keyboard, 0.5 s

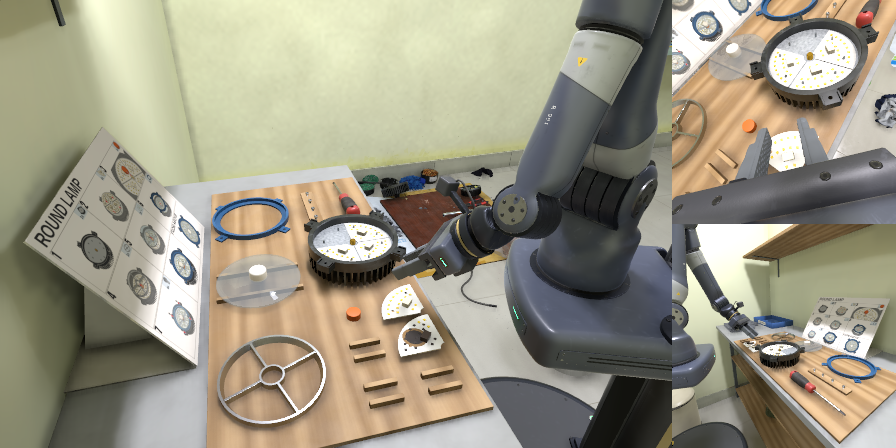R 108 451 593, -62 68 39, 53 0 85, 34. Camera 545, -1 52 85, 100 2 0

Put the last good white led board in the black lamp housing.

> d4 f21 s12
